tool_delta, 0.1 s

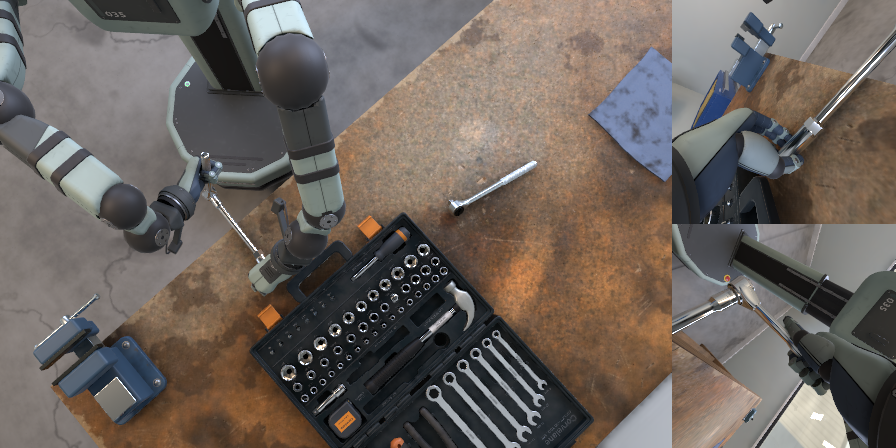R -196 893 194, 85 47 21, -36 25 90, 0, tips 54 81 66, 19 37 50, 4 36 44, -10 35 39. L -135 970 11, 0 100 -2, 78 1 62, 18, tips 13 -22 104, 17 -52 105, 4 -53 105, -11 -47 102. Camera 984, 0 99 11, 100 0 0

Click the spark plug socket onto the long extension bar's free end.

R500500499500501499500t500499501i500501497m500503501r500502501 L500500500500500500482t505464483i499519492m500511495r500500500
